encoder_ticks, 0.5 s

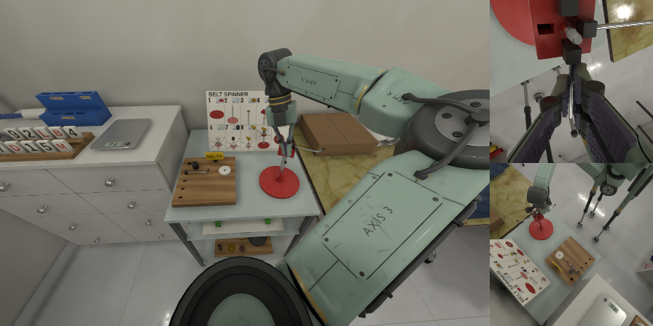R joints 66 121 -88 97 -62 108 51, 640 -162 234, -27 -23 -94, -30 -90 31, 3. Torso joints 575. Base. Head -3 45. Camera 237 -4 586, 70 -4 -71, -5 -100 0
2801,3425,1045,3157,1339,3279,2626,3,575,0,0,2048,2015,2565

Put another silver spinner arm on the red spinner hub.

2799,3413,1034,3169,1329,3264,2634,0,575,0,0,2048,2016,2565
